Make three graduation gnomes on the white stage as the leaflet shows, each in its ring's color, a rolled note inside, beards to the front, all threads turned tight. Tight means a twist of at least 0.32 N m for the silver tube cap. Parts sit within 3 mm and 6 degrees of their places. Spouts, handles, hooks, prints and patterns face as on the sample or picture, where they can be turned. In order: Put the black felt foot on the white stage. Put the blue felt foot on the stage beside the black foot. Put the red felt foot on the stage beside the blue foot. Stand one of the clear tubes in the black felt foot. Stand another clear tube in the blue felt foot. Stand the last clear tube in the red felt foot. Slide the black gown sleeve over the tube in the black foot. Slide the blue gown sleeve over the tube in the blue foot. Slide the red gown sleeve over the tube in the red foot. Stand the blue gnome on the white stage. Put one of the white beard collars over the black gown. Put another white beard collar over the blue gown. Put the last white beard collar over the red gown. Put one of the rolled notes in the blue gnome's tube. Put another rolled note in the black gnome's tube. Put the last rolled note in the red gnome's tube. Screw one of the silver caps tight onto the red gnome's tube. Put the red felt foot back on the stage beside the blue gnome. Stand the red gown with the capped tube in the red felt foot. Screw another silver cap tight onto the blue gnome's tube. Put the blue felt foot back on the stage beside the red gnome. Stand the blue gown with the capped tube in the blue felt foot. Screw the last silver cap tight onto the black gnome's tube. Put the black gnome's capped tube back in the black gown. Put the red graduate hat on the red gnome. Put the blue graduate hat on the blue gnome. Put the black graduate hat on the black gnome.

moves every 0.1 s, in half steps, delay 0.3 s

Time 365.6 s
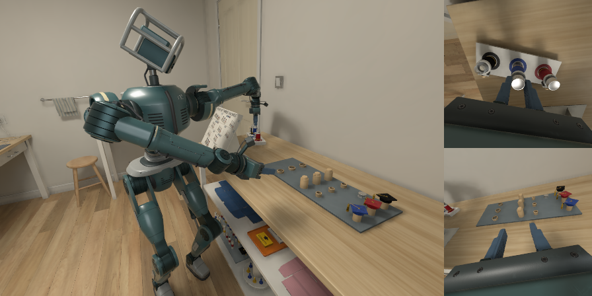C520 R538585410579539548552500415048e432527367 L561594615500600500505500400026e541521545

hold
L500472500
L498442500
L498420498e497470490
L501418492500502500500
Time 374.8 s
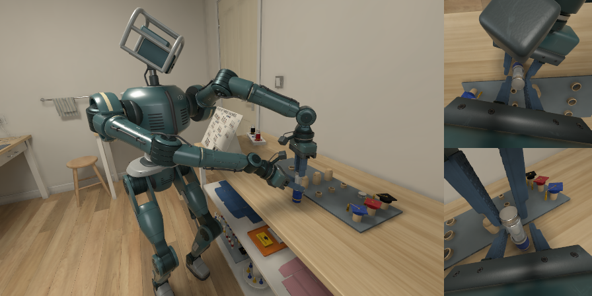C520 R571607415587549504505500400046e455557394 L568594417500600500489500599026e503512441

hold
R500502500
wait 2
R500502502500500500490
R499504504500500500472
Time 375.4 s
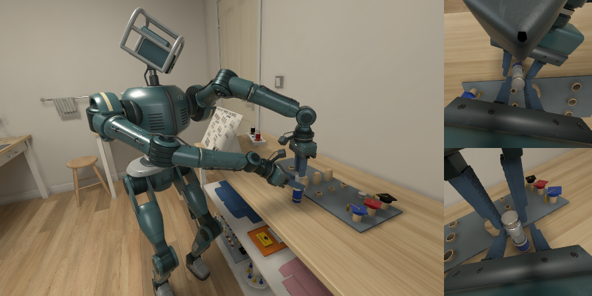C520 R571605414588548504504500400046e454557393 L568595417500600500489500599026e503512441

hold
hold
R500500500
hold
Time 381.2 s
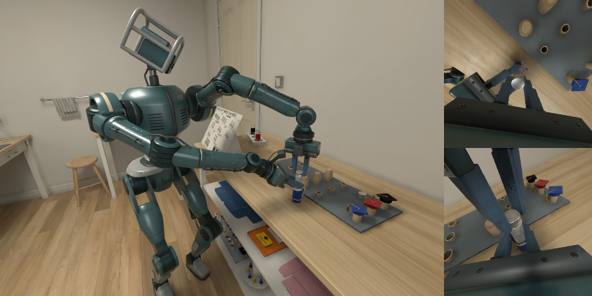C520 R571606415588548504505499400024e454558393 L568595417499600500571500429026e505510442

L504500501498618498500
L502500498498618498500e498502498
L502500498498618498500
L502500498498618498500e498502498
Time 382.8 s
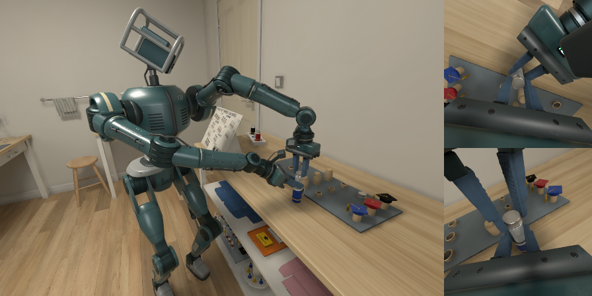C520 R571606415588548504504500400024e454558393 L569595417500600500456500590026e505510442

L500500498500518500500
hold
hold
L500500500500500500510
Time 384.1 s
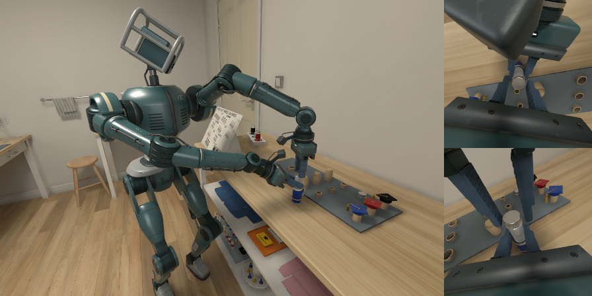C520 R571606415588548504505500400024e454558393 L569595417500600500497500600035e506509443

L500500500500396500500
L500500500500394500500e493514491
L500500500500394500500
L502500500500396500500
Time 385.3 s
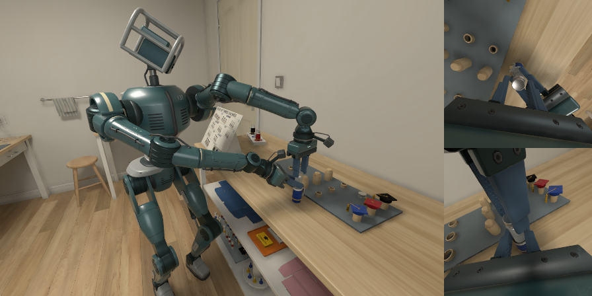C520 R571606415588548504505500400024e454558393 L569595417500600500422500437035e502516439

L500500500500484500481
hold
L500500500
hold
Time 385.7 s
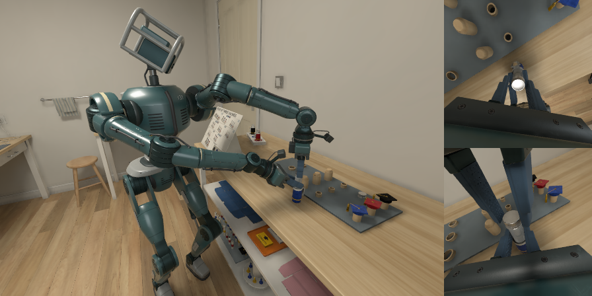C520 R571606415588548504505500400024e454558393 L569595417500600500466500406035e501516439

L500500500500506500500
L500500500500532500500
L500500500500560500500
L500500500500586500500e509486507
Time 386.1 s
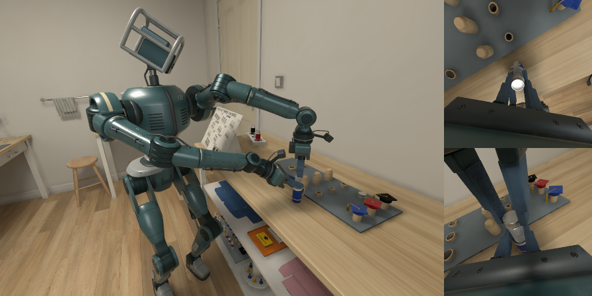C520 R571606415588548504505500400024e454558393 L569595417500600500467500406026e501516439

L500500500500600500500
L502500502500606500500
L502500502500608500500e511484511
L502500500500608500500
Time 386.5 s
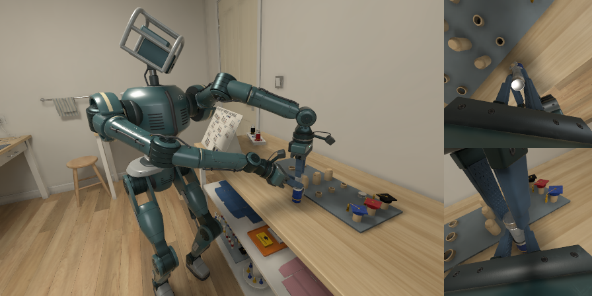C520 R571606415588548504505500400024e454558393 L568595416500600500433500426026e502514439

L502500500500608500500
L502500500498608498500
L502500500498608498500e500496502
L504500502500608498500e496504498
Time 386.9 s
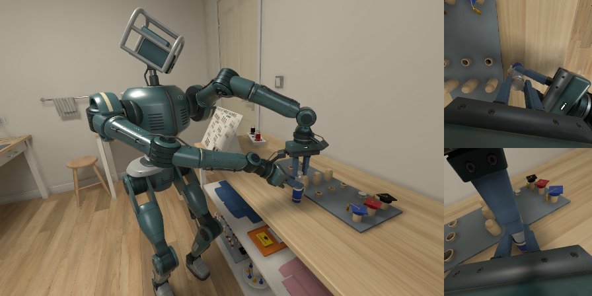C520 R571606415588548504505500400024e454558393 L568595417499600500400499495026e505511441

L504500502500608498500
L502500500498610498500e500498500
L500500500498608500500
L498500500500598500500
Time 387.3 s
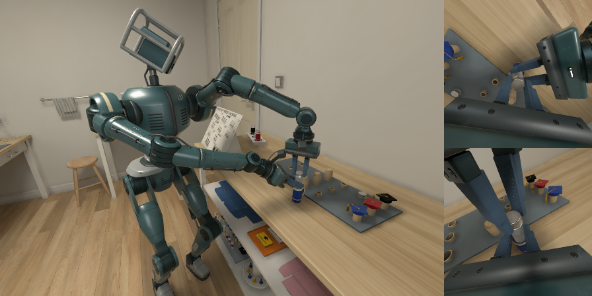C520 R571606415588548503504499400025e454558394 L568595417500600500426499567026e505511442

L500500500500582500500
L502500500498550500500
hold
hold
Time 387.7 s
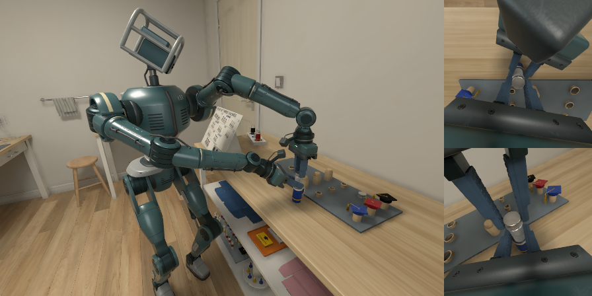C520 R571606415588548503503499400025e454558393 L568595417500600501491499600026e506510443

hold
R498500500502496498520
hold
hold
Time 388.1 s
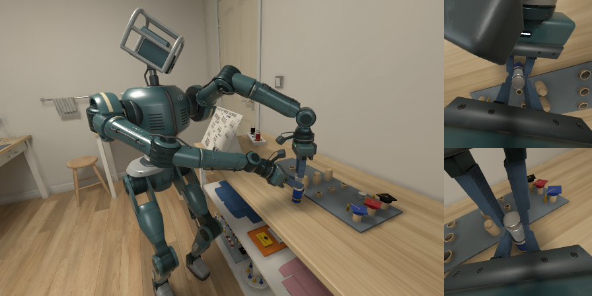C520 R571606415588548502503499400024e454558394 L568595417500600500512500599026e506509443

hold
hold
hold
R498500502500500502504
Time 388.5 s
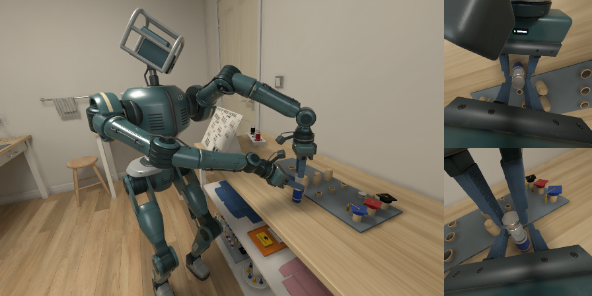C520 R571606415588548504504500400044e454558393 L569595417500600500513500599026e506509443

R490502501499498504500
R482502500499496508500
R472502496498494512500
R466502496498492516500 L502504500
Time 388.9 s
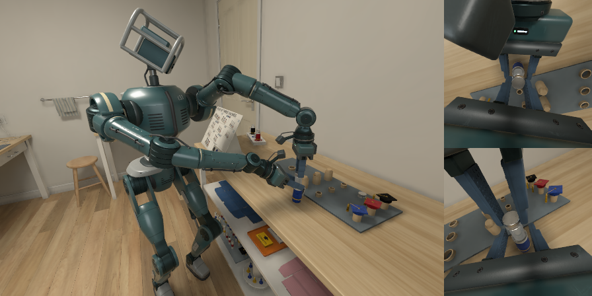C520 R570606415588548504505500400045e454558393 L569595417500600500513500599026e506509443

R464502495498492516500 L502510500501500504500
R471502494498494514500 L504518501501500508500
R480502497501494510500 L506524501501500510500
R488500498501496506500 L506526501500500512500
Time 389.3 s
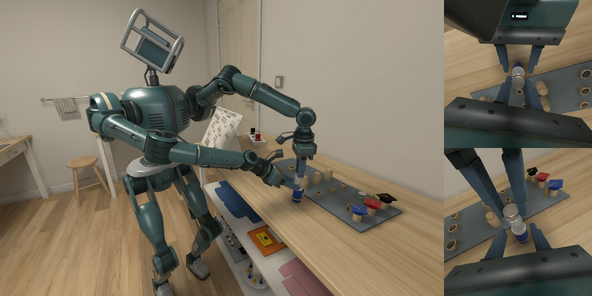C520 R565606415583555507509500400048e453552388 L569596417500600500513500599026e506509443

L506526501502500512500e526538503
L504520499501500508500e516530500
L502512500
L502504500
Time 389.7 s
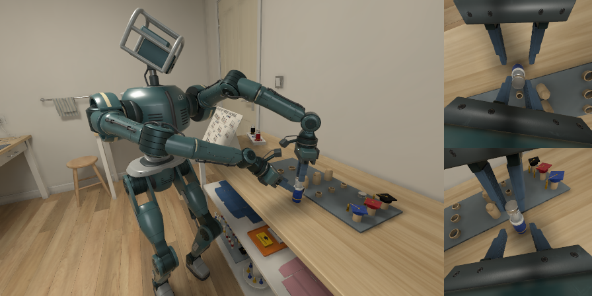C520 R560606414579561510513500401048e452545385 L570600417492600501513500599026e512514444

L504506501
L502504498500500498500e493510493
L498502500499500492500e480502485
L492502499498500488500e468486486
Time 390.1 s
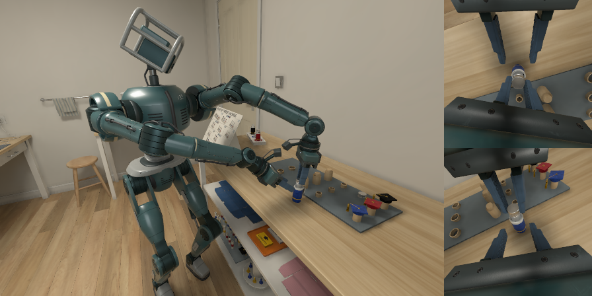C520 R560606414579561510513500401048e452545385 L570603417489599501513500599026e514518444

L488500500498500484500e460478485
L490502503500500486500e465482487
hold
hold
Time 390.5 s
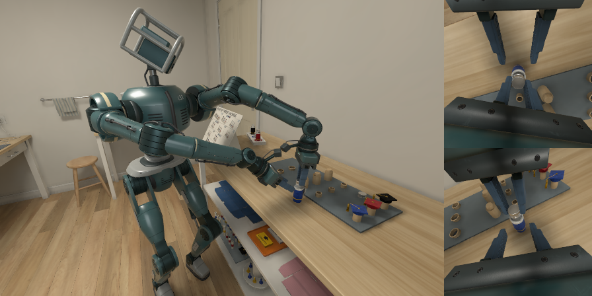C520 R560606414579561510513500401048e452545385 L570604417493600500513500599026e511518442

hold
hold
L498504500
L498510500
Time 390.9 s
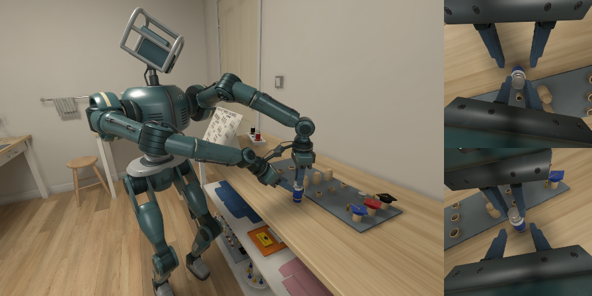C520 R560606414579561510513500401048e452545385 L569604417500600500513500599026e506516441

L500512500
L500512500
L500510500
L500512500
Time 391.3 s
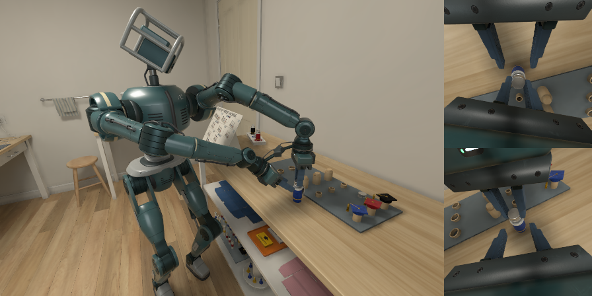C520 R560606414579561510513500401048e452545385 L568605417500600500513500599026e506516441

L500512500
hold
hold
L500504500
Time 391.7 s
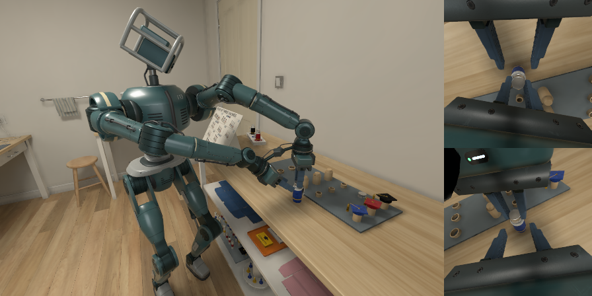C520 R560606414579561510513500401048e452545385 L568606417500600500513500599026e507517440

L500498500
L500492500
L500488500
L500490500
hold
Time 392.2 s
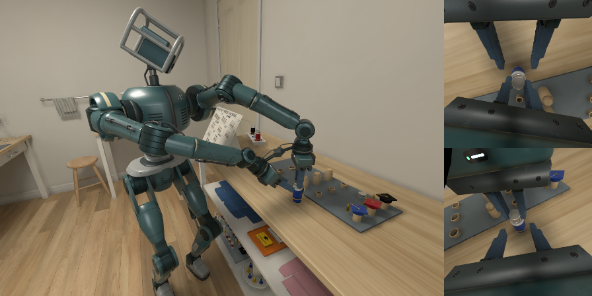C520 R560606414579561510513500401048e452545385 L568606417500600500513500599026e507517440

hold
L500504500
L500510500
L500514500
L500516500
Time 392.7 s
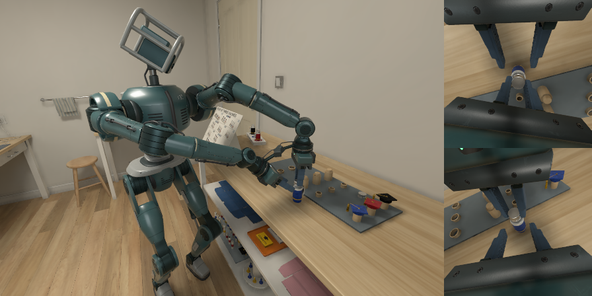C520 R560606414579561510513500401048e452545385 L569604417500600500513500599026e506516440

R500500500 L500516502
L500520502
L500520502
hold
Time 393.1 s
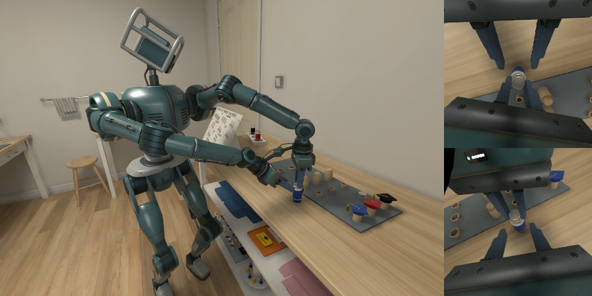C520 R560606414579561510513500401048e452545385 L568606417500600500513500599026e507517440

L500518500500500500500
hold
L500520502
L498522502
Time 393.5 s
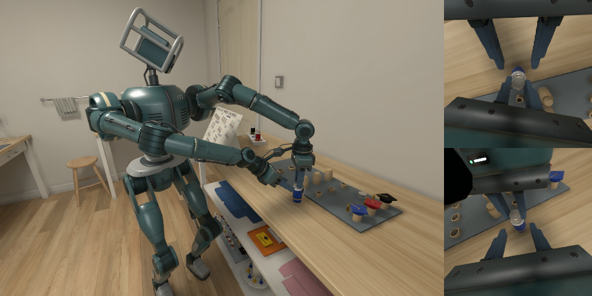C520 R560606414579561510513500401048e452545385 L569606417500600500513500599026e507518440

L498526502
L498528502
hold
hold
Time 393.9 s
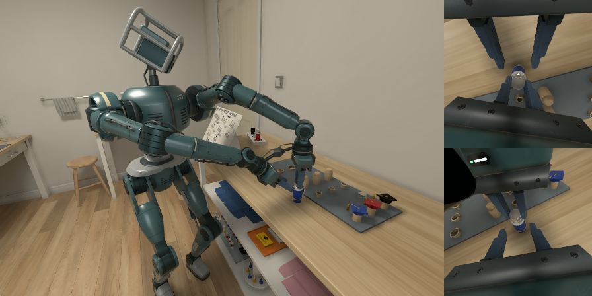C520 R560606414579561510513500401048e452545385 L569606417500600500513500599026e507518440

L496518501
L496510501
L496500501
L496494501
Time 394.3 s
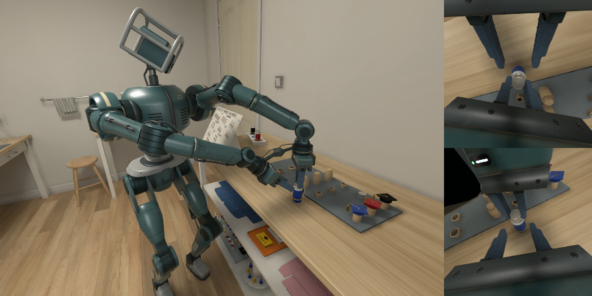C520 R560606414579561510513500401048e452545385 L569606417501600500513500599026e507518440

L498490502
L500486500
hold
hold
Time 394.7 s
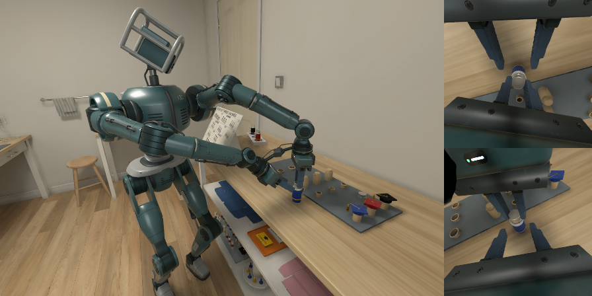C520 R560606414579561510513500401048e452545385 L568606417500600500513500599026e506517440

hold
R508508501500502500497 L500498500500494500500
R516518502500504500500 L500494500500488500500
R526528505500506498500 L500492500500478500500
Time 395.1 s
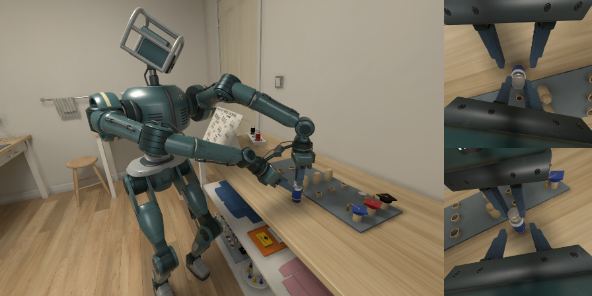C520 R560606414579561510513500401048e452545385 L568604417500600500513500599026e506516440

R534534504500508498500 L500492500500468500500e498494502
R536536505500508498500 L500494500500464500500
R532532504498508498500 L502496500500464500500
R520522503 L500498500500464500500
